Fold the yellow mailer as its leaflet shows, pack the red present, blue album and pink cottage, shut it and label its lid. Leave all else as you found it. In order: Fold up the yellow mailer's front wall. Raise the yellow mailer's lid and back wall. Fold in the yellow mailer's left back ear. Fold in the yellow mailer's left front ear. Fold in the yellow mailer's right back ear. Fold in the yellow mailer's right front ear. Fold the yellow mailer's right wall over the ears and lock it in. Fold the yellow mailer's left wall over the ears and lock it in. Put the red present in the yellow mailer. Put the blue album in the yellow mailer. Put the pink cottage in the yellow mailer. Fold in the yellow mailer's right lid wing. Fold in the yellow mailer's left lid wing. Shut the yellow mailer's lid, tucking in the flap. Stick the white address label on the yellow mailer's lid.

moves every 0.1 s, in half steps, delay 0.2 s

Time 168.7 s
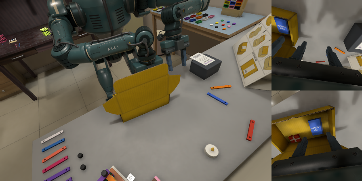C546 R501600350505599487593501537059e424554358 L535595370513593467593500537060e576550445

R420444487497500497500
R410448483496500498500
R405454477
R401460469497502500500e407480491
R402466466497500500500e397464497
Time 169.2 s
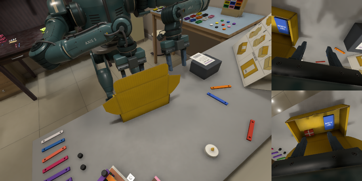C546 R482587347507598484593500537062e403549353 L535595370513593467593500537060e576550445

R402470466497500500500e400466505
R402470466e404478512
R403476462497500500500
R404474459
R404478457499500498500
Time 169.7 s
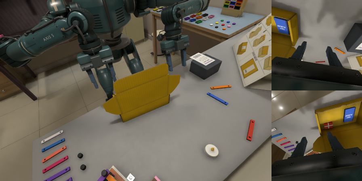C546 R454578338508598481593500537062e375543355 L535595370513593467593500537060e576550445

R405480452
R406482450497500500500
R410484448
R421488452
R437492462e467492520
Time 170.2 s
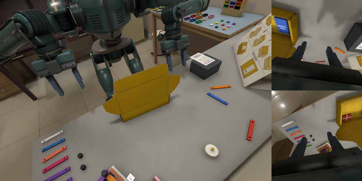C546 R426572324509597478593500537062e355542363 L535595370513593467593500537060e576550445

R466496479
hold
hold
hold
R500500500 B500500501
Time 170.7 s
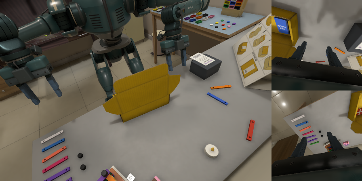C546 R417571318509597478593500537062e351541366 L535595370513593467593500537060e576550445

B502498507
B506494520
B511490534
B516486547
B519483557
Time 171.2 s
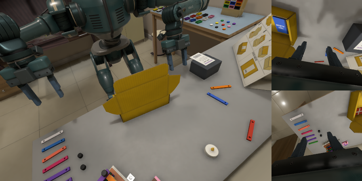C546 R422571315509597478591500541062e355541358 L537594372514593467591500541060e576550450

B521481564
B523480570
B524480572
B524480572
R500500500499500498500 B523481568
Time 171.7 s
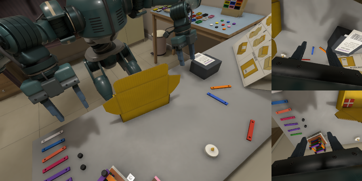C546 R453571299514597481579500561062e379541324 L552594381522593472579500561060e570550467

R500500500 B520483560
B517485552
B513488540
B509492529
B504496514
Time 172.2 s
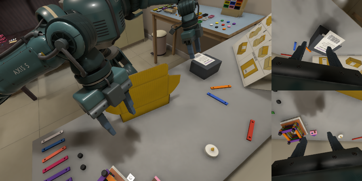C546 R488571291519597485562500579062e407541299 L564595395528593478561500579060e562550481

hold
hold
hold
hold
R504512478501502504500
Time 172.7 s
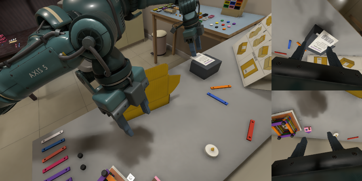C546 R492571291520597485560500580062e410541297 L565595397528593479559500580060e561550483

R510524454504502507500
R517540437505502509500
R519552430505504512500
R520562432505504514500
R520566438505502512500
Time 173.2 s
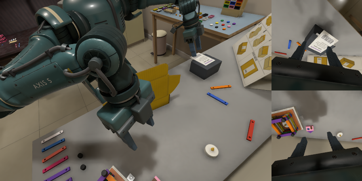C546 R494577280514598488561501579062e417543297 L564595397529593479559500580060e561550483

R516570449505502512500
R514570458505502512500
R512568468506500510500
R509566476507500508500
R507562483505500506500
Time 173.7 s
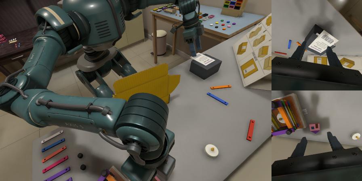C546 R499596266501600494562504578062e431549299 L565595397529593479559500580060e561550483

R505552488504500505500
R502530493501500504500
hold
hold
hold
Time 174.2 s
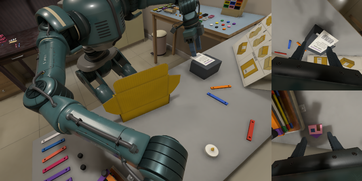C546 R500609262496600498562504578062e438553302 L565595397528593479559500580060e561550483

R499516498500504500500
R497534497500506500500e500508503
R496542498500504500500
R497538500500502500500
R500536500
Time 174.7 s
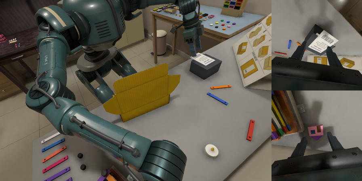C546 R500616262496600498564504576062e438554302 L565595397528593479559500580060e561550483

R500528500
R499516498
R499504498
hold
hold
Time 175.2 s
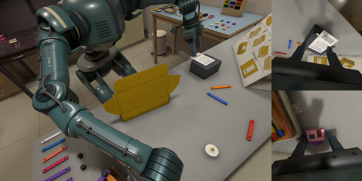C546 R500621262496600498565504576062e439557303 L565595397528593479559500580060e561550483

R500500500500500500496
hold
R500500500500500500496
hold
R500500500500500500496
hold
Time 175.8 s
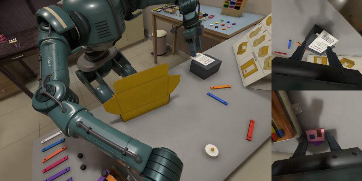C546 R500621262496600498565504576051e439557303 L565595397528593479559500580060e561550483

R500500500500500500496
hold
R500500500500500500496
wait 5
R501478502
R504452502
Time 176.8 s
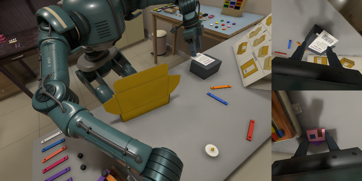C546 R500620262496600498565504576050e439557303 L565595397528593479559500580060e561550483

R504432505
R501424507499500498500
R496416514496500495500
R491412521492500491500e453464483
R487412530492500488500
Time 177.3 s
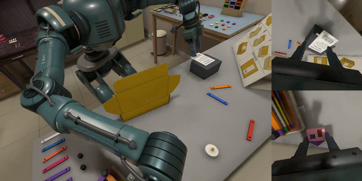C546 R500602264498600496565504576050e435550300 L565595397528593479559500580060e561550483

R483416539491500487500
R484426551494498487500
R484434561494496487500
R484442570494494487500
R484450573495494488500
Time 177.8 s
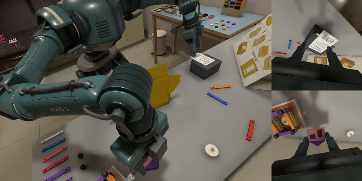C546 R495579278512598487563503577050e419544297 L565595397528593479559500580060e561550483

R486462566498494491500
R491474553499494493500
R495488531
R499498508
hold
